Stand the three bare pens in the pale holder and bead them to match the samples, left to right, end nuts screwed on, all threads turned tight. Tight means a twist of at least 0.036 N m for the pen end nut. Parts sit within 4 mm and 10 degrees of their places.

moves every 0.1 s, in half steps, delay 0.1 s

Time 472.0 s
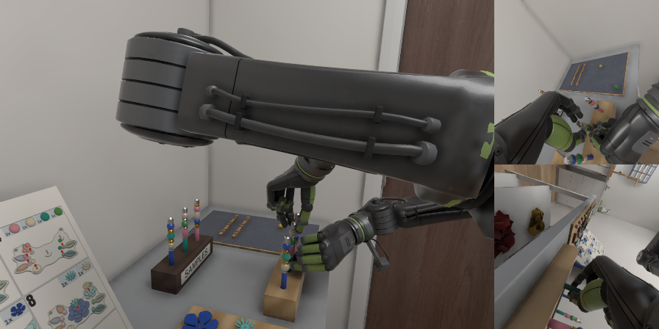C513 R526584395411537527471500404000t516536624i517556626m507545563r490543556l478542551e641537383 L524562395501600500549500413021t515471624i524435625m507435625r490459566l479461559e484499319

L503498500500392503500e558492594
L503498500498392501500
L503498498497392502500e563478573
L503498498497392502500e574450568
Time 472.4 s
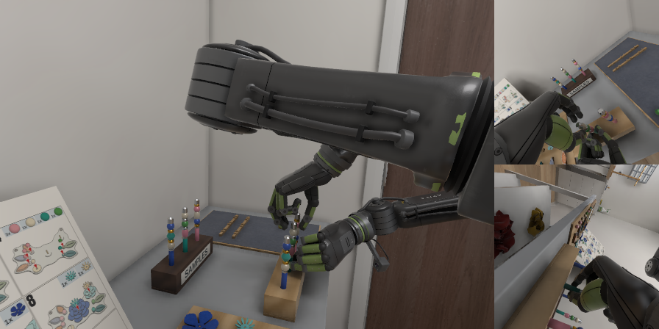C513 R526584395411537527471500404000t516536624i517556626m507545563r490543556l478542551e641537383 L525562395501600501599499485021t515471624i524435625m507435625r490459566l479461559e495498337

L502494499498392501500e570454556
L500494500500402500500e555476542
L500496500500426500500
L502496499498454501500
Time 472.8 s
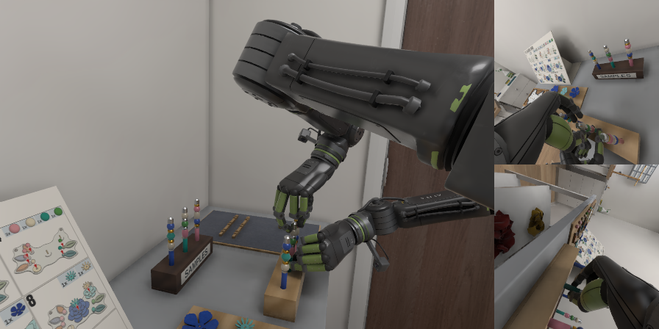C513 R526584395411537527471500404000t516536624i517556626m507545563r490543556l478542551e640537383 L525562396500600501582499557021t515471624i524435625m507435625r490459566l479461559e509490349

L503498498500480500500
hold
L503496498500500500500
hold
hold
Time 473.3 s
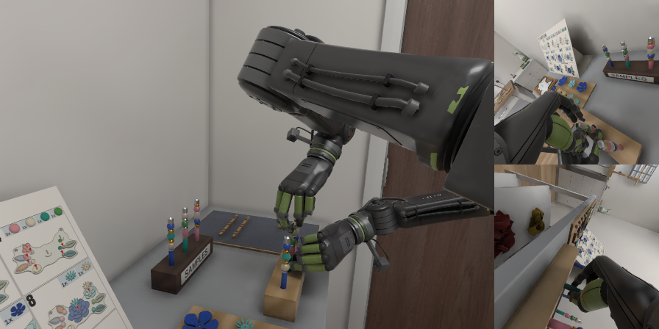C513 R526584395411537527471500404000t516536624i517556626m507545563r490543556l478542551e641537383 L525562395500600500573500568021t515471624i524435625m507435625r490459566l479461559e510491350

Lt500496500i500505500m500505500
L502498499
Lt500496500i500506500m500506500
L502498499t500496500i500506500m500506500
Li500506500m500506500
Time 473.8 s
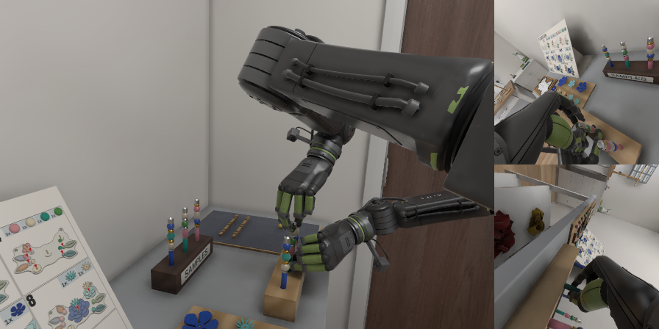C513 R526584395411537527471500404000t516536624i517556626m507545563r490543556l478542551e640537383 L525562395501600500573500568012t515467624i524440626m507440626r490459566l479461559e511491350

Lt500497501i500506500m500506500
Lt499500500i500505500m500502499
Lt500495498i499502499m499503498
Lt501490496i499502498m499504497r500500497l500500498
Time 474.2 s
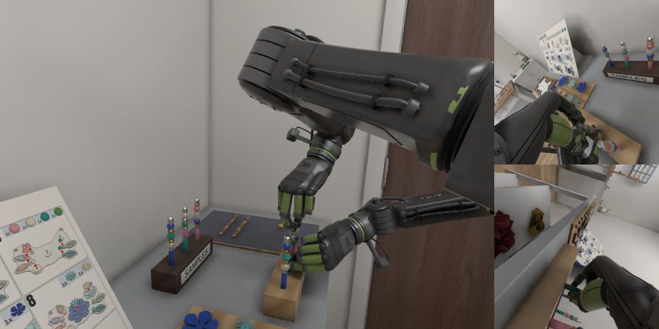C513 R526584395411537527471500404000t516535624i517556626m507545563r490543556l478542551e640537383 L525562396500600500573500568006t515467625i524447626m507444626r490459566l479461559e511491350

Lt501488496i499503498m499506497
Lt500493498i500501499m500504498l500500497
Lr500500497
Ll501500498
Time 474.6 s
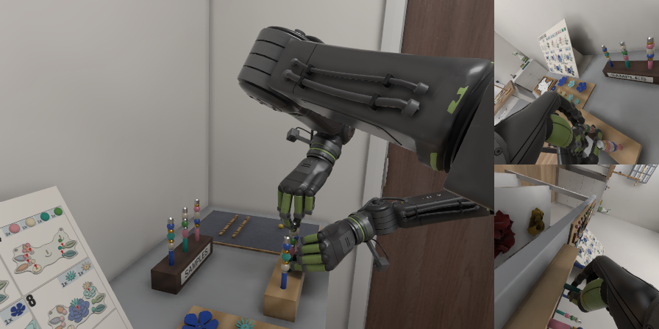C513 R526584395411537527471500404000t516536624i517556626m507545563r490543556l478542551e640537383 L525562396501600500573500568003t516464624i523448625m506444626r490460563l479460558e511491350

Lm500505498r500500497l501499498
hold
Lr499500497l500500498
L502496499500508500500
L502496499500530500500r500499498l500500498e499488496
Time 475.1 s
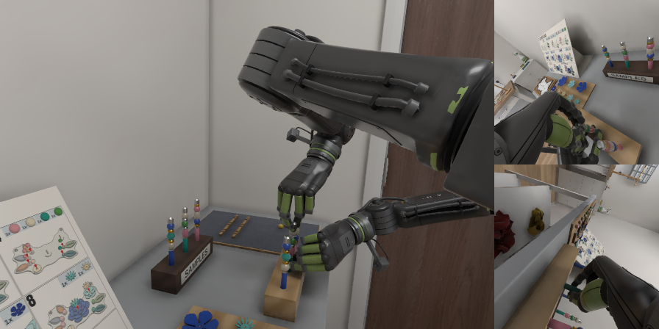C513 R526584395411537527471500404000t516536624i517556626m507545563r490543556l478542551e640537383 L525562396501600500573500568004t516464624i524447625m507444626r490460560l479460554e511491350

L502496499500556500500
L503496498500582500500
L502498496500600500500r499499499l500499499e466478463
L502498496500606500500t499492497i499502499
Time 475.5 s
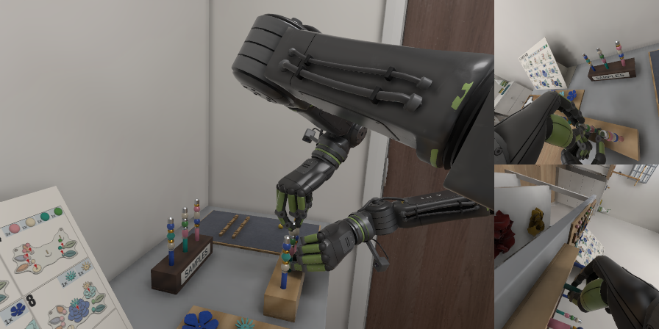C513 R526584395411537527471500404000t516536624i517556626m507545563r490543556l478542551e641537383 L525562396501600500594500534004t516465624i524447625m506444626r491459558l479460552e508488347

L503496498500608500500t499491497i499503499m499505497r499499499e451486442
L502498496500608500500m499506497r500499499l500499499
L502498496499606498500e430526417
L502498496500606497500t499491497r500499499
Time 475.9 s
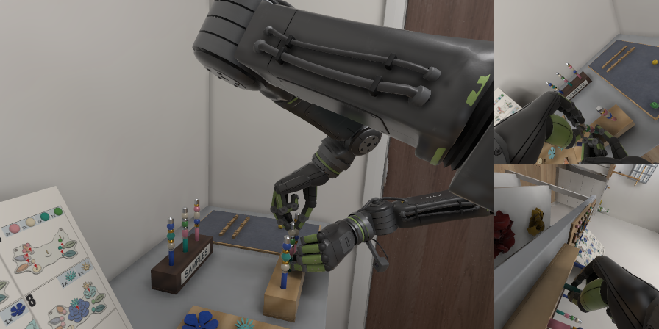C513 R526584395411537527471500404000t516536624i517556626m507545563r490543556l478542551e640537383 L525562395500600500589500454003t516464624i523447625m506445625r490458557l478459552e497485334

L500498497502604499500
L500498497500600500500e460516418
L500498497499594498500
L499498498499580498500
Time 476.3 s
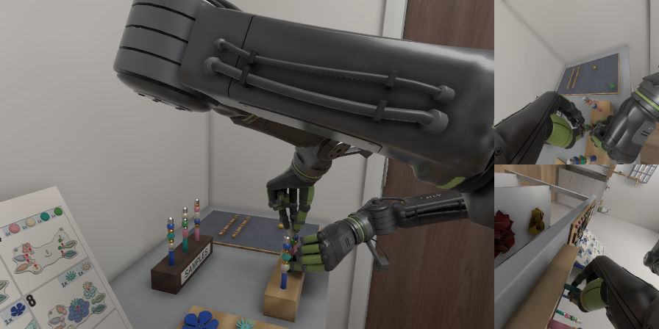C513 R525584395411537527471500404000t516536624i517556626m507545563r490543556l478542551e641537383 L524562395500600500530500404003t516464624i523447625m506445625r490457556l478458551e485491316

L499498498500568497500
L500498500500562497500
L500498500499562498500e494524495
L500498500499564498500t498491497
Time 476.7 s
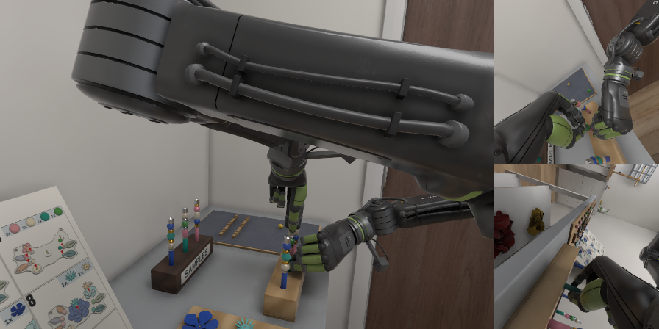C513 R525584395411537527471500404000t516536624i517556626m507545563r490543556l478542551e641537383 L524562395500600500475500403003t516464624i523447625m506445625r490457556l478458551e482493308

L500500500499564498500
L500498500499564498500
L503498500498572497500
L503498500499580496500
